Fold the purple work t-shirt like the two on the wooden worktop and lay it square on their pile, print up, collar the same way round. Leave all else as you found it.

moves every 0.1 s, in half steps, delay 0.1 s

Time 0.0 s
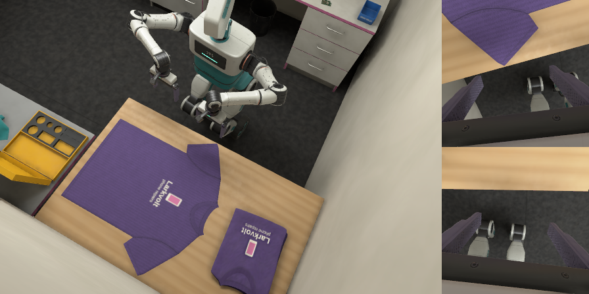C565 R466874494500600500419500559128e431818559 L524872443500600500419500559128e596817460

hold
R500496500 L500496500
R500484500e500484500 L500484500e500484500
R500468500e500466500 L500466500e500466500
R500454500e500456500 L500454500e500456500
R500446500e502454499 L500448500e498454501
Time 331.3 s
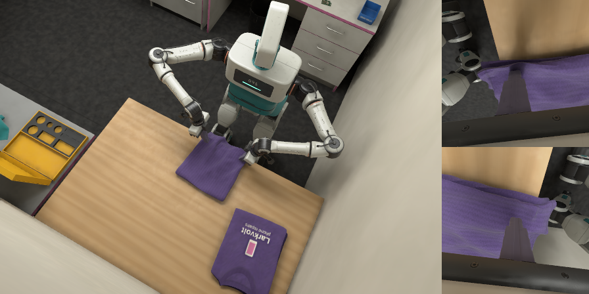C565 R520900438527595485548500588000e459824509 L566911419472595514452499412000e658830402

L503506510
L502504506
L502490506
L501476504
L496466501
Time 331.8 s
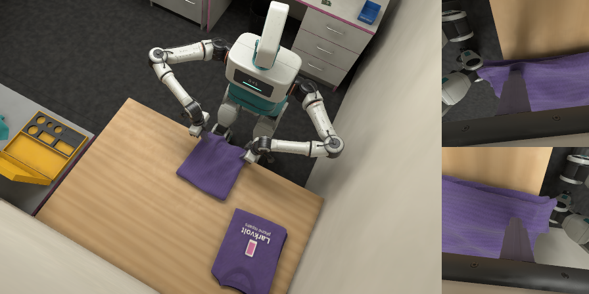C565 R520900438527595485548500588000e459824509 L567910420473595514452499412000e658830402

L492460500
L485458498
L482462496
L489476497
hold
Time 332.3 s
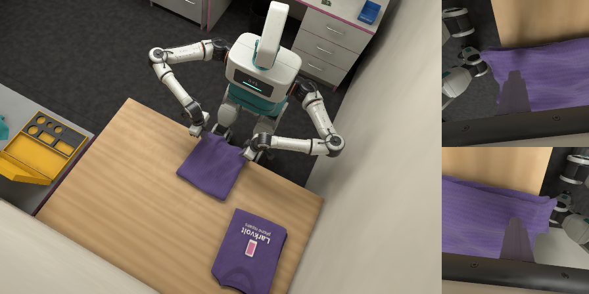C565 R520900438527595485548500588000e459824509 L564900420473595515452500412000e656826402

hold
hold
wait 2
B497500501
B488500504
B475500509
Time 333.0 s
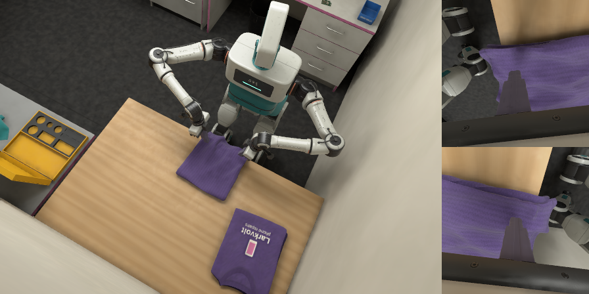C565 R521901439528595486547500588000e460824510 L565899421473595515452500412000e657825404

L501498504 B463500514
B453499517
B445499519
B440499521
B437499522
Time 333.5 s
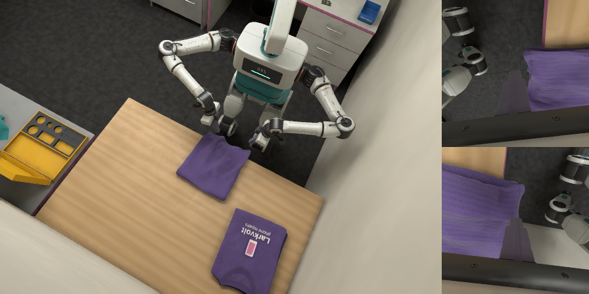C565 R539900459528595487541500591000e473824525 L583899444472595513458500409000e677825432

B437498523
B440498522
B445499520
L500500498 B452500517
B461500514
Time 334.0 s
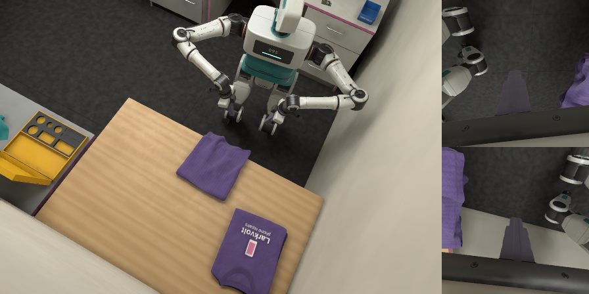C565 R558900484529595489534500594000e487824544 L604899472471595510466500406000e698825468

B472499510
B484499506
hold
hold
B500500500
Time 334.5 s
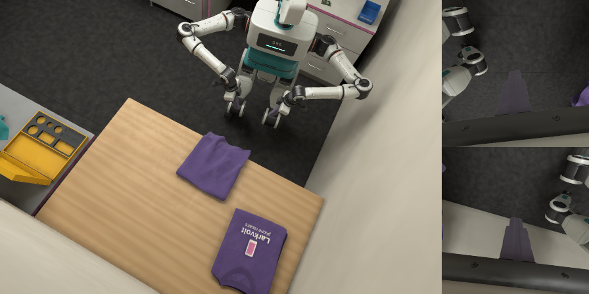C565 R563900490529595490532500595000e490824549 L608899480471595510468500405000e702825477

hold
hold
hold
hold
R492500499497510494500 L477496490505492508500
